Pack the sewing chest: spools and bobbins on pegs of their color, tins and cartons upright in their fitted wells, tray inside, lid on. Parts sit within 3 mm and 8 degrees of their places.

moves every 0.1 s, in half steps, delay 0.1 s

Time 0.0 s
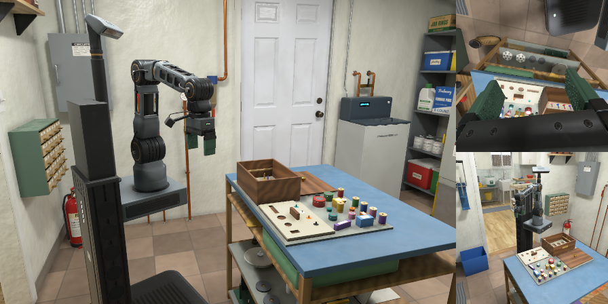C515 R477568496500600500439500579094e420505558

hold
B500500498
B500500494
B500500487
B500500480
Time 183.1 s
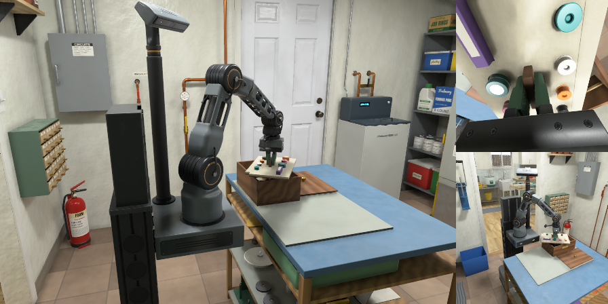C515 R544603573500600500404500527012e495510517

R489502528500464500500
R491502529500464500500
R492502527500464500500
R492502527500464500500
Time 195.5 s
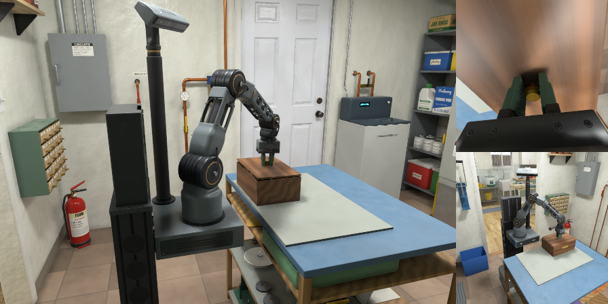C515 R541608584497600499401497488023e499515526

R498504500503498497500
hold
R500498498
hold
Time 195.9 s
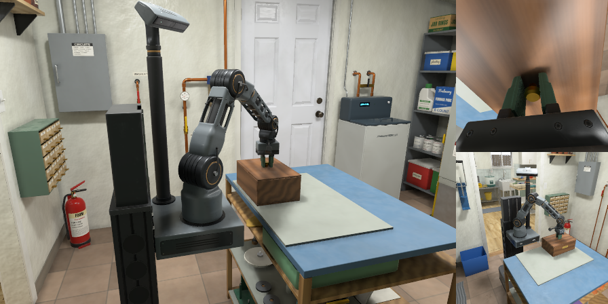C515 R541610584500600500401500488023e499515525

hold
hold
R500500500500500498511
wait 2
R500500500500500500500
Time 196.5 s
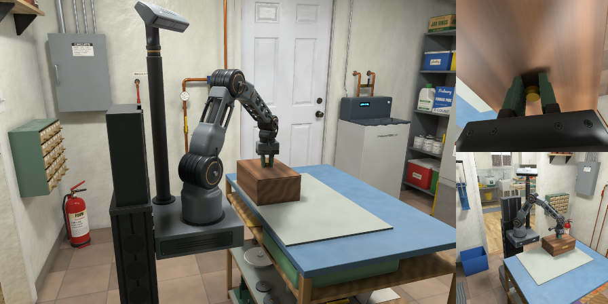C515 R541610584500600500401500488023e499515525

hold
hold
R500484500
R500458500
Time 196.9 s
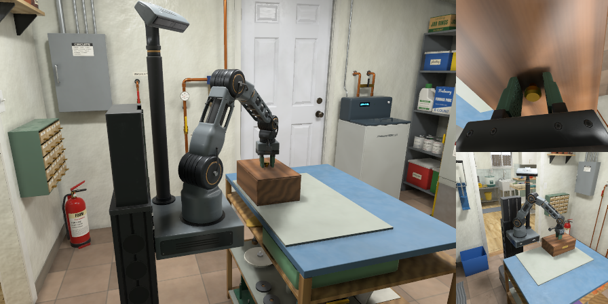C515 R541610584500600500401500488034e499515525

R499432498500500500526
R497412493
R488408483
R474422463
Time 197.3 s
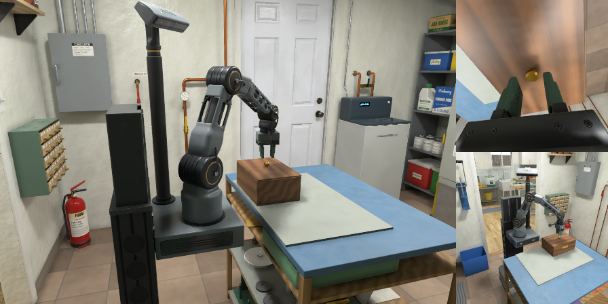C515 R540593583500600501401500488044e493510518

R467444455
R472468461
R481486475
hold
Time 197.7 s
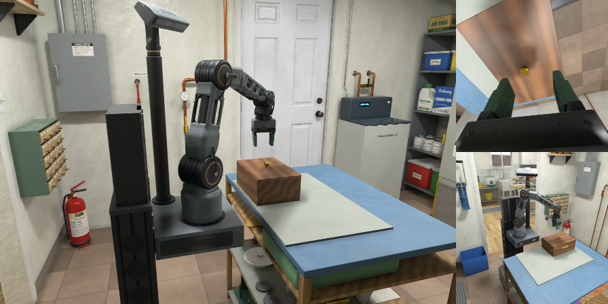C515 R535583576500600501401500488060e487507510

R499500498
hold
hold
hold
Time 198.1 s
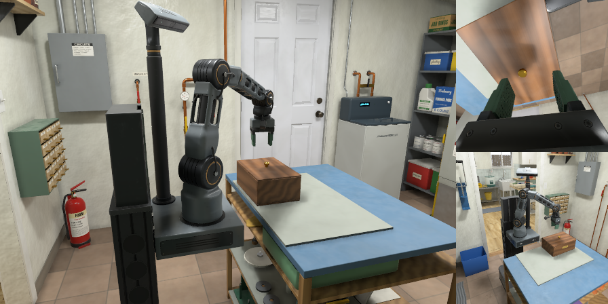C515 R534582574500600500401500488060e486507508

hold
hold
hold
hold
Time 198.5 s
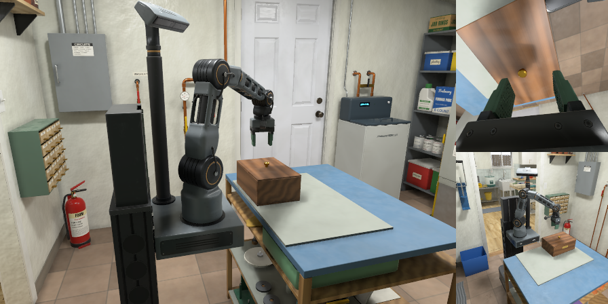C515 R534582574500600500401500488060e486507508

hold
hold
hold
hold
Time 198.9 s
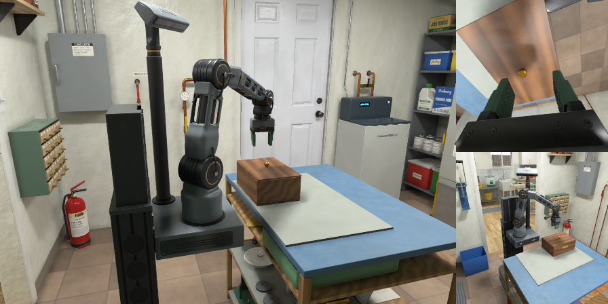C515 R534582574500600500401500488060e486507508

done
